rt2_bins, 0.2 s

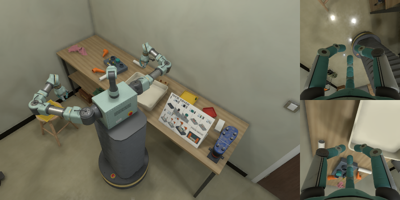R 381 -593 191, 12 1 -99, 2 100 1, 26, tips 0 -21 147, 18 10 147, -18 10 147. L 519 221 140, -2 -7 -100, 22 -97 6, 26, tips 0 21 146, 18 -10 147, -18 -10 147. Base. Camera -781 445 1429, 47 -47 -75, -67 -74 5

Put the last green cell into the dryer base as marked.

0 129 128 128 128 128 128 210 128 128 128 128 128 128 128 128 128 129 128 127 128 128 128 208 128 128 128 128 128 128 128 128 128 100 139 120
